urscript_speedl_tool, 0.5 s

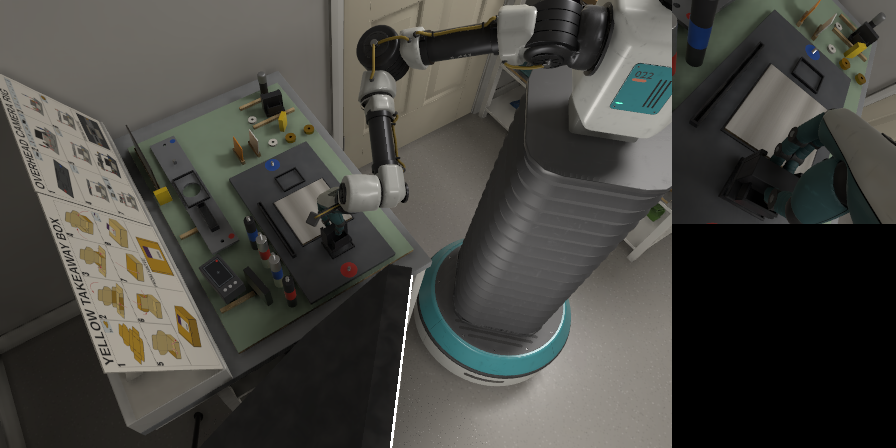R -13 1036 634, 9 99 -14, -54 16 83, 15, tips 16 30 124, 24 60 126, 7 61 125, -10 43 56, -22 42 51. Base. Camera 1948, -1 85 53, 100 1 0

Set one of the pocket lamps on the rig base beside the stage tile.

speedl(in_tool([-0.004, 0.000, 0.004, 0.01, 0.00, 0.01]), a=5)
rq_move(253)
set_thumb([0.000, 0.000, 0.000])
set_index([0.000, 0.000, 0.000])
set_middle([0.000, 0.000, 0.000])
set_ring([0.000, 0.000, 0.000])
set_little([0.000, 0.000, 0.000])
set_base([0.000, 0.000, 0.000])
